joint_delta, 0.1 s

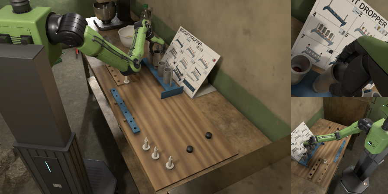R joints 24 34 87 -93 56, 538 -472 188, -2 0 -100, 42 -91 0, 39, tips 15 20 124, 24 74 125, 6 74 125, -10 43 56. Torso joints 887. Base. Camera -754 -552 969, 74 9 -66, 12 -99 0

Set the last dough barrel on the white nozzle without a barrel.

R496498496510498485t501514497i499492499m500494499r500499500
